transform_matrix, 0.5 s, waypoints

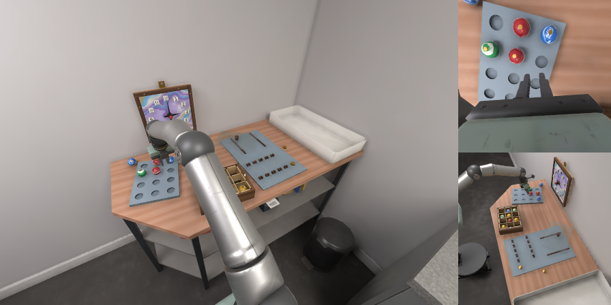R 758 76 105, 22 2 -98, 8 -100 0, 19. Camera 8 109 704, 69 -37 -62, -47 -88 0
matrix: 0.973 0.083 0.215 0.758 0.082 -0.997 0.016 0.076 0.216 0.002 -0.976 0.105; gripper: 0.019

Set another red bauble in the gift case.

matrix: 0.957 0.163 0.239 0.807 0.157 -0.987 0.042 0.128 0.242 -0.003 -0.970 0.091
